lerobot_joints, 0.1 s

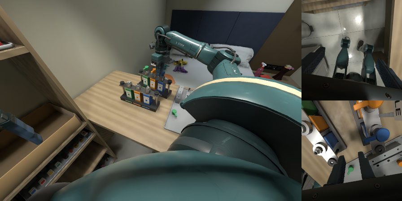R joints 74 73 -61 84 -96 103 5, 446 -495 226, -1 1 -100, 6 -100 -1, 28. L joints 155 26 -132 120 -39 67 -119, 334 112 331, 0 0 -100, 0 -100 0, 110. Torso joints 415. Base. Head -45 45. Camera 87 -58 545, 50 -50 -71, -71 -71 0
{"right_j1.pos": 73.7, "right_j2.pos": 73.3, "right_j3.pos": -60.8, "right_j4.pos": 83.6, "right_j5.pos": -95.7, "right_j6.pos": 103.2, "right_j7.pos": 4.9, "right_grip.pos": 26, "left_j1.pos": 154.7, "left_j2.pos": 26.2, "left_j3.pos": -131.6, "left_j4.pos": 119.7, "left_j5.pos": -39.4, "left_j6.pos": 66.9, "left_j7.pos": -119.5, "left_grip.pos": 100, "t1.pos": 414.6, "forward.pos": 0.0, "left.pos": 0.0, "turn_left.pos": 0.0, "pan.pos": -45.1, "tilt.pos": 44.9}

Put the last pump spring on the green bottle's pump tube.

{"right_j1.pos": 70.7, "right_j2.pos": 79.7, "right_j3.pos": -60.5, "right_j4.pos": 82.1, "right_j5.pos": -94.0, "right_j6.pos": 99.9, "right_j7.pos": 5.7, "right_grip.pos": 26, "left_j1.pos": 154.7, "left_j2.pos": 26.1, "left_j3.pos": -131.6, "left_j4.pos": 119.7, "left_j5.pos": -39.4, "left_j6.pos": 66.9, "left_j7.pos": -119.5, "left_grip.pos": 100, "t1.pos": 414.6, "forward.pos": 0.1, "left.pos": -0.1, "turn_left.pos": 0.0, "pan.pos": -44.9, "tilt.pos": 44.9}
